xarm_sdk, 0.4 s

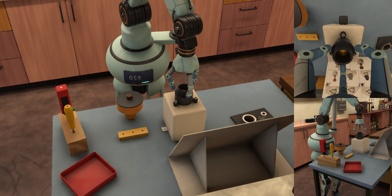R 382 174 199, 0 -1 -100, 32 95 -1, 67, tips 0 -42 146, 36 21 146, -36 21 146. Base. Camera 1325 11 886, -79 2 -61, 4 100 -3
arm.set_servo_cartesian([381.5, 173.8, 198.7, -179.7, 0.3, 161.1])
arm.set_gripper_position(403)
arm.move_thumb(0.0, -42.0, 146.4)
arm.move_index(35.9, 21.2, 146.2)
arm.move_middle(-35.7, 20.8, 146.2)
base.move(0.0, 0.0, 0.0)

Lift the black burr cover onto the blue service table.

arm.set_servo_cartesian([381.5, 173.7, 198.8, -179.7, 0.3, 161.1])
arm.set_gripper_position(328)
arm.move_thumb(0.0, -33.8, 146.4)
arm.move_index(29.7, 17.6, 146.3)
arm.move_middle(-29.6, 17.7, 146.3)
base.move(-0.2, -0.1, 0.0)
